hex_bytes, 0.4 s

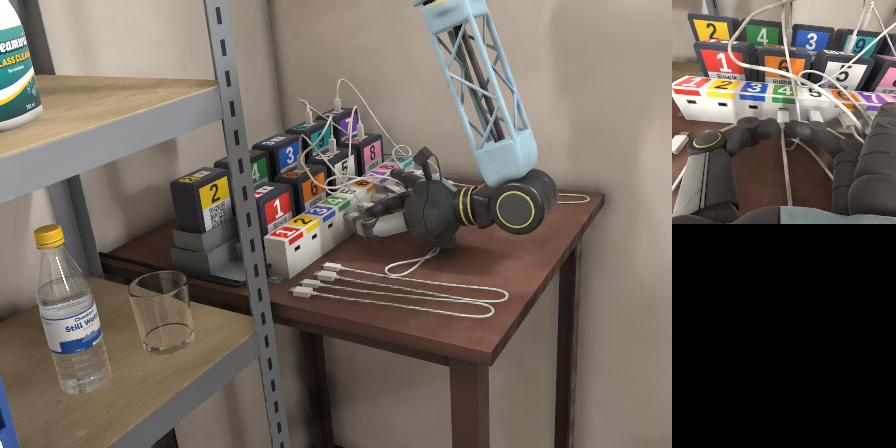R 9 439 1112, -84 21 50, 51 -3 86, 8, tips 0 -18 158, 30 121 160, 0 14 160, -30 125 157. Base. Camera 484, -3 37 93, 100 9 0

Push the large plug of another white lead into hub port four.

80F806858800800800FFF800800800800800800800800800800800800800800800
